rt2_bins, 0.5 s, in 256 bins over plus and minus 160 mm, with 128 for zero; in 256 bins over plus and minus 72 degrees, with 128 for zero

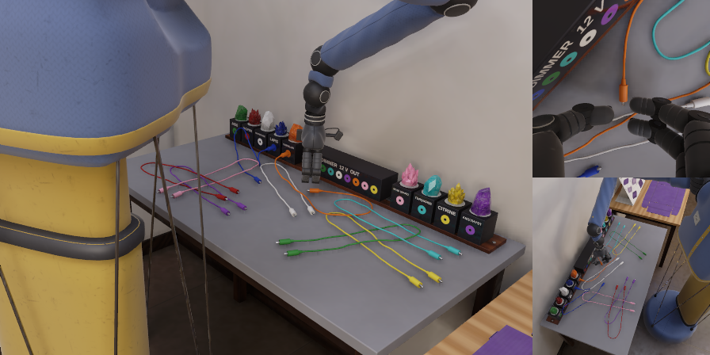R 644 -280 46, 0 1 -100, -97 -26 0, 18, tips 0 -21 158, 15 20 160, -15 19 160. Base. Camera -837 -650 723, 86 30 -41, 34 -94 2

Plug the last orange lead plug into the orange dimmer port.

0 125 120 120 127 128 136 225 128 128 128 128 128 128 128 128 128 128 128 128
